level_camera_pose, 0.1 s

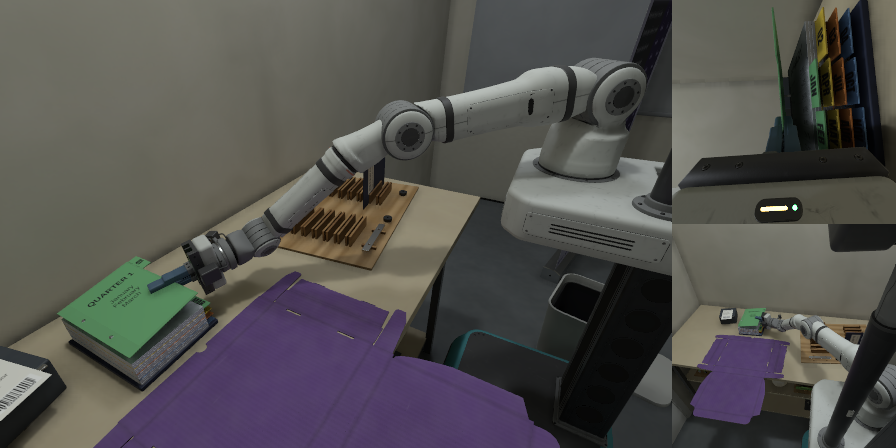R -356 440 520, -80 12 -59, 6 99 12, 1. Base. Camera 535, -1 51 86, 100 3 0
R411610380420512441506599512001 B500500500

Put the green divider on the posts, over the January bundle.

R411611380420512442506599512000
